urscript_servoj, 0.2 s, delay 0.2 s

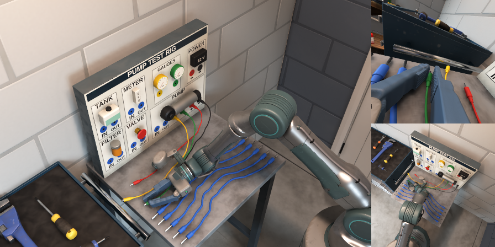R joints -17 50 104 108 62 20, 589 389 898, 18 94 -30, 98 -15 11, 10. Torso joints 134. Base. Camera -77 804 2057, 53 -47 -71, -67 -75 0
servoj([-0.2952, 0.8671, 1.8186, 1.8792, 1.0898, 0.3404])
rq_move(228)
set_torso([0.134])
set_base([0.000, 0.000, 0.0000])

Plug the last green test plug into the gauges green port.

servoj([-0.2930, 0.8665, 1.8180, 1.8809, 1.0892, 0.3375])
rq_move(254)
set_base([0.000, 0.000, -0.0002])
